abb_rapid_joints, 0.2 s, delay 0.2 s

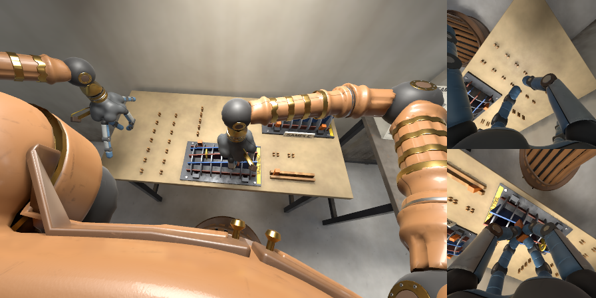R joints 16 80 -102 127 73 -89 24, 409 66 211, 4 -4 -100, 3 100 -4, 11, tips 0 -14 177, 17 -1 178, 0 17 178, -17 1 178. L joints 94 109 -121 125 89 -54 -52, 408 570 216, 0 0 -100, -21 98 0, 13, tips 0 17 179, 146 0 158, 0 -16 178, -146 0 157. Torso joints 481. Base. Head 17 62. Camera 98 23 867, 45 14 -88, 29 -96 0
T_ROB_R: MoveAbsJ [15.7,80.1,-102.3,126.6,73.2,-89.1,24.2], vmax, fine, tool0;
T_ROB_R: g_MoveTo 11.0;
T_ROB_R: Set_thumb [0.0,-13.6,177.4];
T_ROB_R: Set_index [17.1,-0.7,178.2];
T_ROB_R: Set_middle [-0.1,17.0,178.3];
T_ROB_R: Set_ring [-17.3,1.0,177.7];
T_ROB_L: MoveAbsJ [93.9,109.2,-121.4,124.6,89.1,-53.6,-52.2], vmax, fine, tool0;
T_ROB_L: g_MoveTo 13.1;
T_ROB_L: Set_thumb [0.0,16.5,179.0];
T_ROB_L: Set_index [145.6,-0.1,157.6];
T_ROB_L: Set_middle [0.0,-16.2,178.3];
T_ROB_L: Set_ring [-146.1,-0.1,157.3];
Set_torso [481.4];
Set_base [0.0,0.0,0.0];
Set_head [17.0,61.6];

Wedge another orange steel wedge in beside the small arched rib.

T_ROB_R: MoveAbsJ [4.5,76.5,-100.5,125.0,64.4,-96.0,60.8], vmax, fine, tool0;
T_ROB_R: g_MoveTo 0.1;
T_ROB_R: Set_thumb [0.0,11.5,159.3];
T_ROB_R: Set_index [-22.8,2.1,148.2];
T_ROB_R: Set_middle [0.0,-22.9,147.4];
T_ROB_R: Set_ring [21.5,1.7,147.9];
T_ROB_L: MoveAbsJ [94.0,109.2,-121.4,124.6,89.1,-53.6,-52.2], vmax, fine, tool0;
T_ROB_L: g_MoveTo 13.3;
T_ROB_L: Set_thumb [0.0,16.7,179.1];
T_ROB_L: Set_index [145.7,-0.1,157.5];
T_ROB_L: Set_middle [0.1,-16.4,178.2];
T_ROB_L: Set_ring [-146.1,-0.1,157.4];
Set_base [-0.1,-0.2,0.0];
